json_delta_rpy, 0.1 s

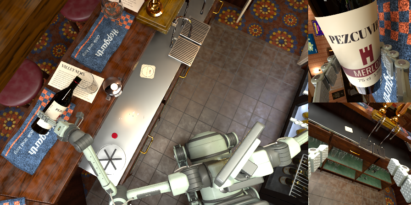R 267 -301 355, 68 67 -30, 73 -63 27, 116. L 518 762 334, 70 63 -35, -13 -36 -92, 71. Camera 224 349 1273, 23 -6 -97, -27 -96 -1

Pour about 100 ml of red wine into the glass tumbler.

{"left": {"position": {"x": -1.2, "y": -1.5, "z": 2.0}, "rotation": {"roll": 0.6, "pitch": 0.4, "yaw": 0.0}, "grip": 0.53}}
